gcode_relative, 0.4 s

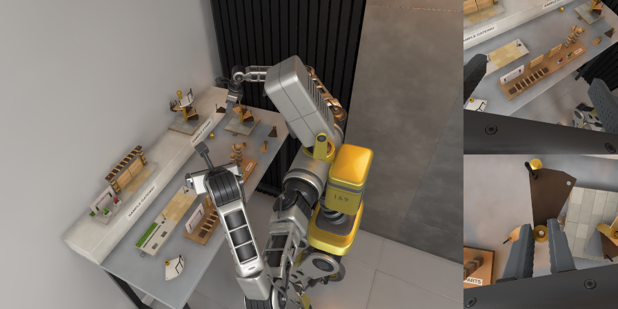R 572 -311 193, 33 12 -94, 33 -94 -1, 16. L 250 313 510, 59 -56 -58, -72 -70 -6, 110. Base. Camera -150 780 1153, 41 -59 -70, -88 -46 -12

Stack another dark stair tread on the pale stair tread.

T1 G91 G1 X-1.3 Y-83.6 Z25.9 A0.2 B0.0 C1.3 S0.0
